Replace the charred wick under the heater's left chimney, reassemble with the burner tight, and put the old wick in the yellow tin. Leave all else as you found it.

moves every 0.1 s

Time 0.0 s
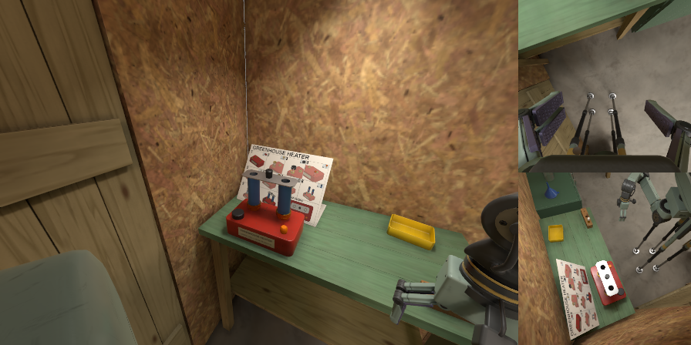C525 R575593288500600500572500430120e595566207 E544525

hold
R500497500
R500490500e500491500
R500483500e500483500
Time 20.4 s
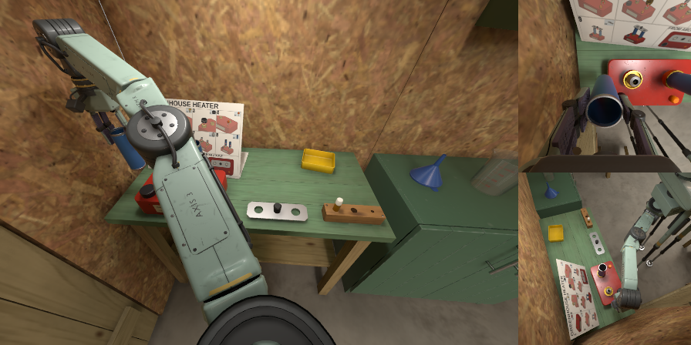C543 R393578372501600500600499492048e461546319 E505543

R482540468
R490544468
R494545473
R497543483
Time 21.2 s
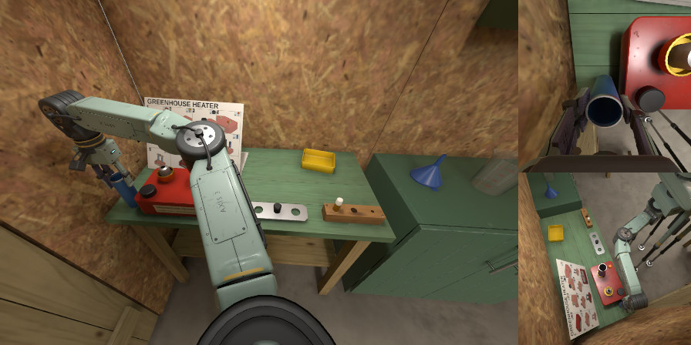C543 R387609356500600500600500492048e473558329 E505543

hold
hold
R500501500500500500514
R500501500500500500509
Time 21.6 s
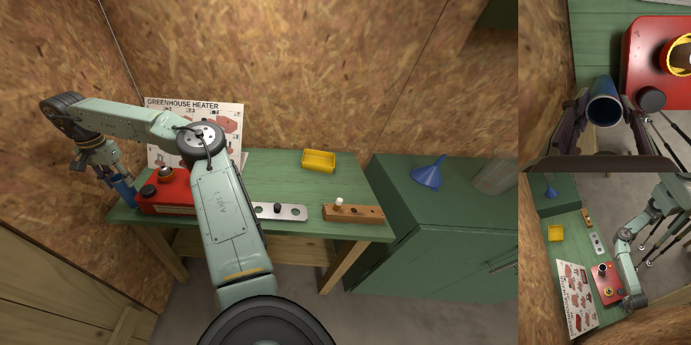C543 R387609356500600500600500492049e473558329 E505543

hold
hold
hold
hold
R500489500
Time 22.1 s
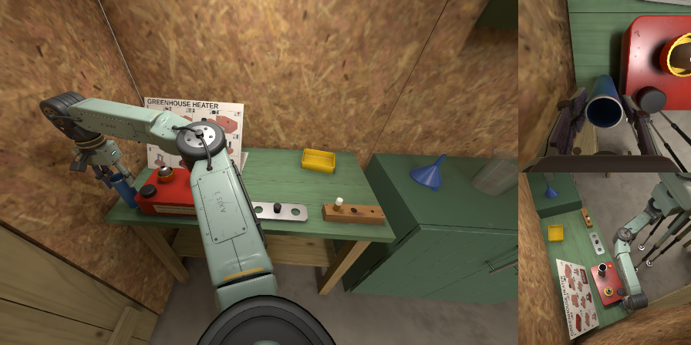C543 R387609356500600500600500492057e473558329 E505543

R500478500
R500473500
R502474501
R510479505
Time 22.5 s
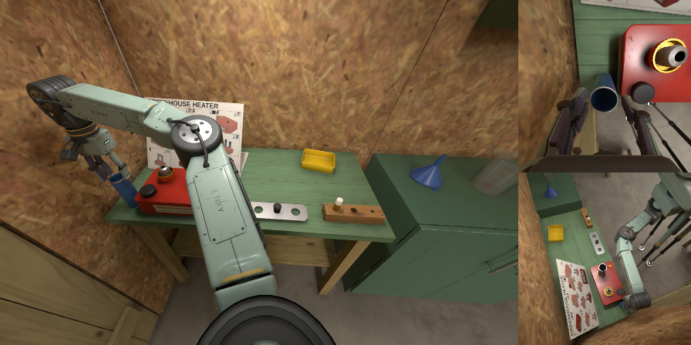C543 R388599357500600500600500492057e472553327 E505543

R520485510500500500494
R533490517
R543494522e537493508
R547499524e541494507
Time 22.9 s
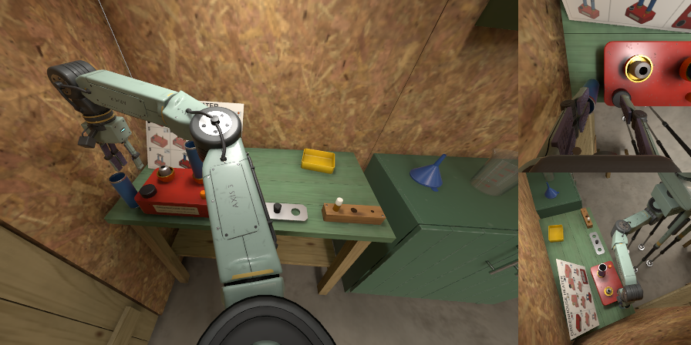C543 R401594363500600500600500492051e483550329 E505543

R544503523e537499506
R534507518
R524510512
R512509506
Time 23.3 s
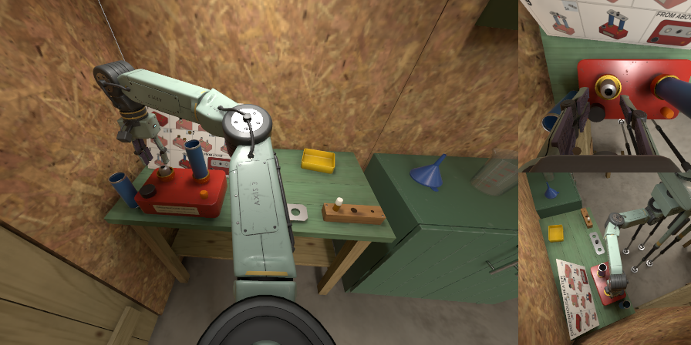C543 R416597371499600500600501492051e496551332 E505543

R504507502
R500505500
hold
hold
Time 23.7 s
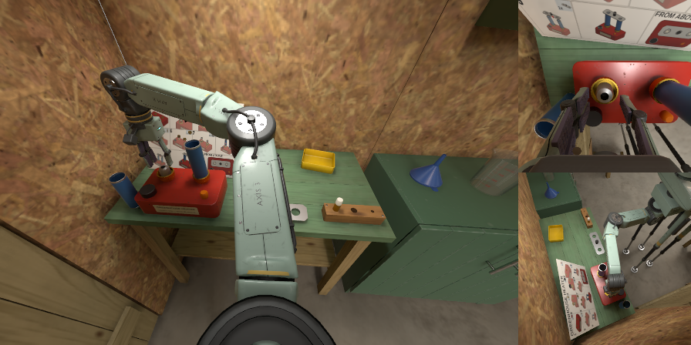C543 R417599372500600500600500492051e497552332 E505543

hold
hold
R500510499500500500491
R500519499
R500520500
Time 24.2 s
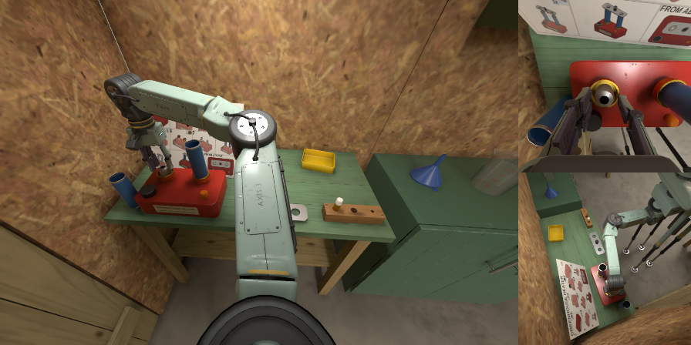C543 R417604372500600500600500492042e498554333 E505543

R500514500
R500507499
hold
hold
R500499500500500500480
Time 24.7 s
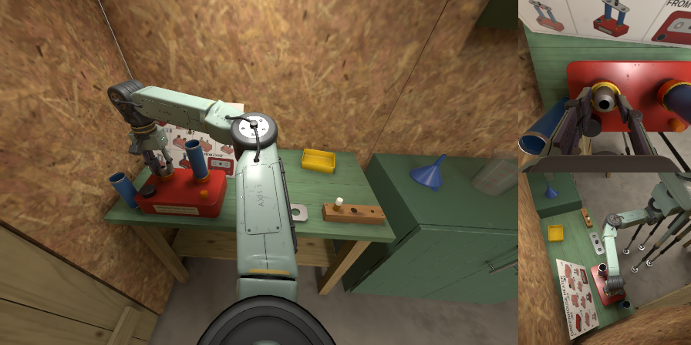C543 R417607371500600500600500492042e499555333 E505543

hold
hold
hold
hold
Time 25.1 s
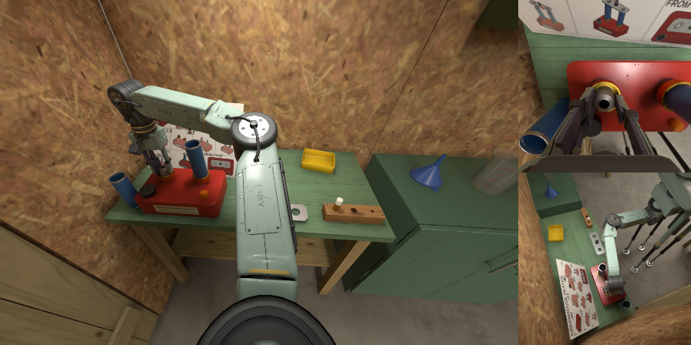C543 R417607371500600500600500492033e499555333 E505543

hold
hold
hold
R500494500
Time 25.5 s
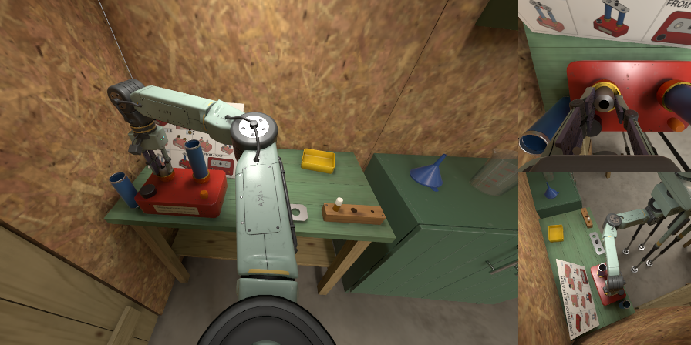C543 R417606371500600500600500492032e499555333 E505543

R500487500
R499484500
R499485500
R500491500
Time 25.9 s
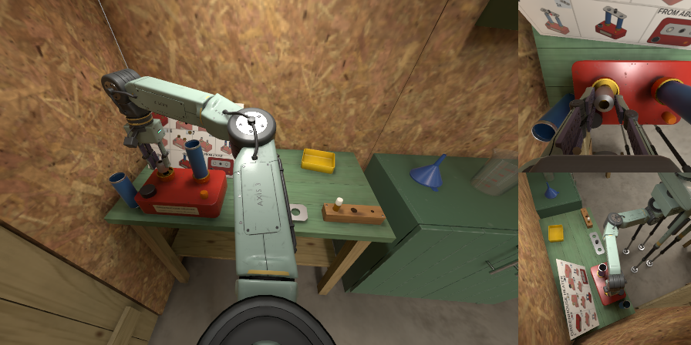C543 R417600371500600500600500492032e498553332 E505543

hold
hold
hold
R509495490500505500500
R519488479500510500500
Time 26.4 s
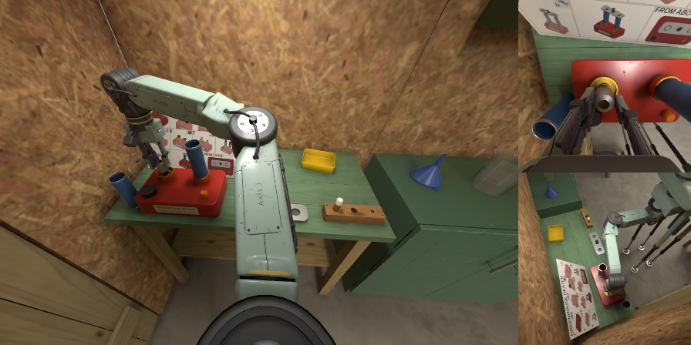C543 R419599370500600500599500489032e500551332 E505543

R527483471500515500500
R533482466499520500500
R538484466499524500500
R542486468499527500500e546490487
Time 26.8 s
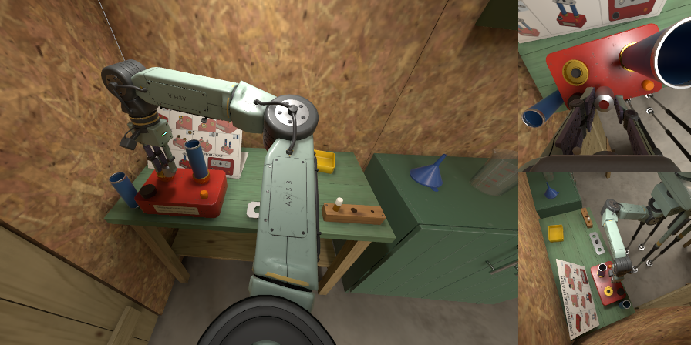C543 R432592356499600501593501463032e518544328 E505543

R546490472498528499500e547498487
R548496477498528499500e547499484
R550502482499530500500e549496478
R550509487499530500500e547499476
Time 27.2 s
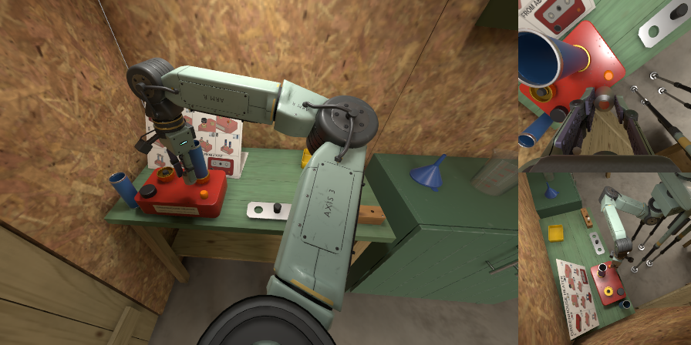C543 R453590346499600501569501427032e539543320 E505543

R548519492499530500500e544516482
R544528497499529499500e539522485
R538537499499529499500
R530542500500526500500
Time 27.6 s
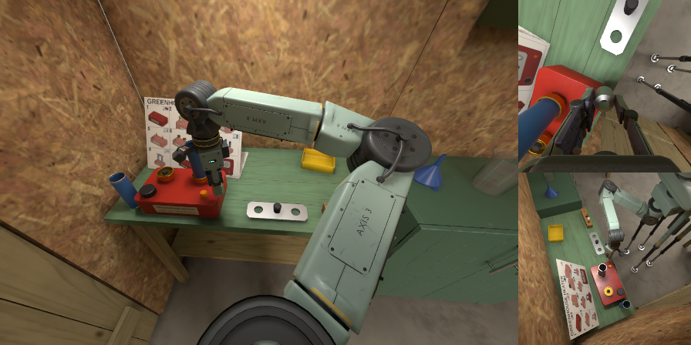C543 R471602344500600500531500405032e556549313 E505543

R522548500500525500500
R515550501500523500500
R507544501500517500500
R503537500500512500500
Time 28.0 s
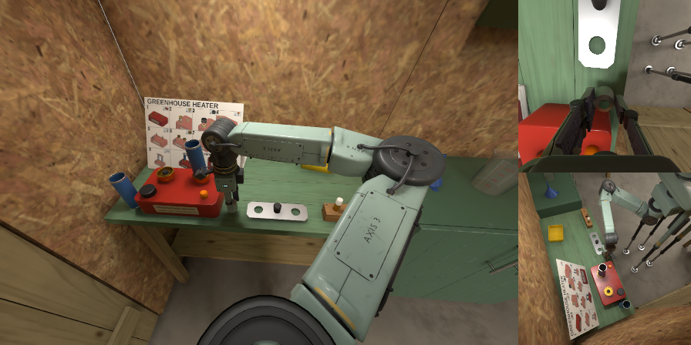C543 R479622344500600499498499400032e562556310 E505543

R501525500501507500500
R500514499
R500506499
hold
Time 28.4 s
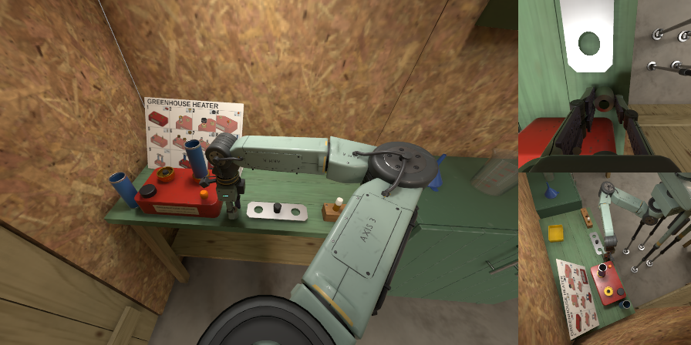C543 R479630344500600500492500400032e562559311 E505543

hold
R500500500
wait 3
R500500500500500500515
R500500500500500500509
hold
